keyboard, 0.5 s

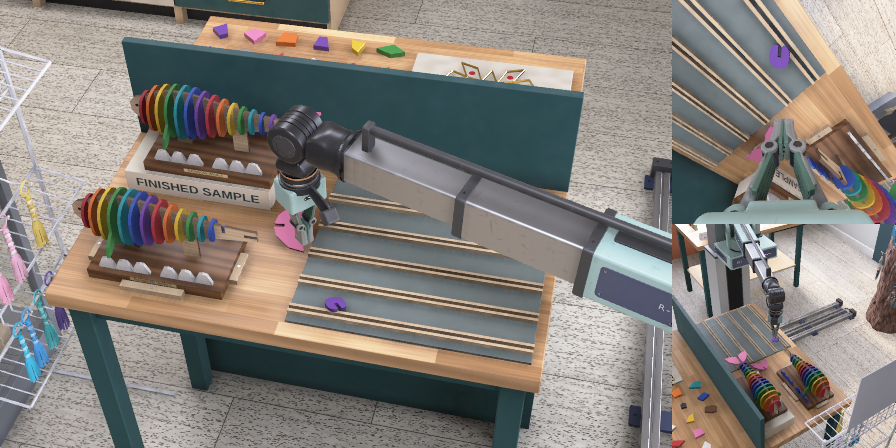R -102 1263 1253, 0 100 2, -82 1 -57, 0. Base. Camera 1384, -3 70 71, 100 4 0

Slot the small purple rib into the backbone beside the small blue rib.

> d19 f17 s19 i4 e17 j3 z56
